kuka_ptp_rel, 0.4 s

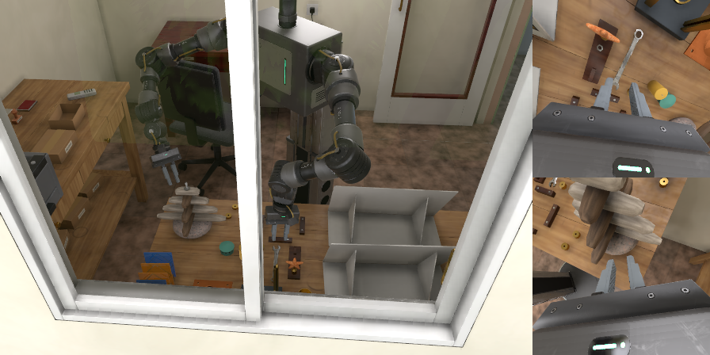R joints 66 42 -100 95 -32 0 -124, 514 -152 144, 13 60 -79, 98 -21 0, 21. L joints 77 49 -119 116 -55 -31 26, 400 332 123, 13 3 -99, 81 -58 9, 30. Torso joints 917. Base. Camera 1187 1139 1323, -52 -57 -64, -74 68 -1

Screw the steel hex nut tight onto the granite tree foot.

R: PTP_REL {A1 -0.06, A2 -0.06, A3 -0.02, A4 -0.16, A5 0.05, A6 0.07, A7 -0.07}
L: PTP_REL {A1 -4.87, A2 3.35, A3 -1.03, A4 -10.19, A5 6.47, A6 8.08, A7 -1.66}
L: GRIP(27.0)
